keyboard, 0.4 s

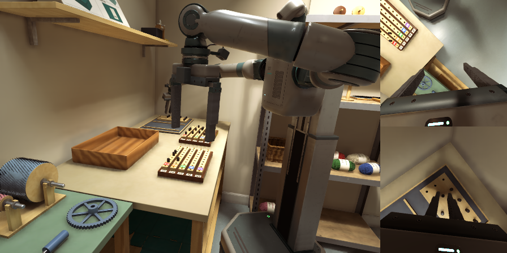R -162 377 1825, -18 94 29, 85 0 53, 25. L 12 163 574, 0 100 0, 64 0 -77, 128. Base. Camera 1229, 1 26 97, 100 -5 0

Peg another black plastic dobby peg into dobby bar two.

R> f17
